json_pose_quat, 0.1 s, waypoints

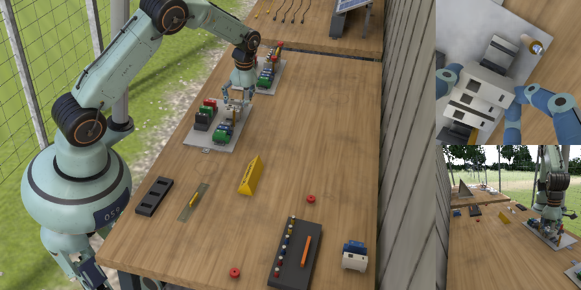R 158 541 54, -3 3 -100, 96 29 -2, 35, tips 0 -58 146, 8 7 145, -2 7 143. Base. Camera 895 -664 935, -46 65 -60, 82 57 0
{"arm": {"position": [0.158, 0.541, 0.054], "rotation": [0.021, -0.597, -0.802, -0.006], "gripper": 0.035, "thumb": [0.000, -0.058, 0.146], "index": [0.008, 0.007, 0.145], "middle": [-0.002, 0.007, 0.143]}, "base": [0.000, 0.000, 0.000]}

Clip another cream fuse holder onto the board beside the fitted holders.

{"arm": {"position": [0.158, 0.541, 0.049], "rotation": [0.017, -0.591, -0.806, -0.003], "gripper": 0.033, "thumb": [0.000, -0.017, 0.137], "index": [-0.024, -0.014, 0.113], "middle": [0.025, -0.015, 0.114]}}
